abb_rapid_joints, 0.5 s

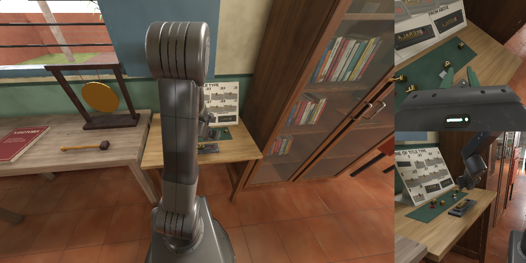R joints 25 26 108 95 -22 94, 444 -270 77, 42 -62 -67, -73 -66 16, 31. Torso joints 310. Camera -88 -21 619, 72 -18 -67, -25 -97 0
MoveAbsJ [25.5,25.6,108.5,95.2,-22.3,93.7], vmax, fine, tool0;
g_MoveTo 31.4;
Set_torso [309.9];

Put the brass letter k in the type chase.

MoveAbsJ [46.2,29.9,102.1,89.0,17.5,93.9], vmax, fine, tool0;
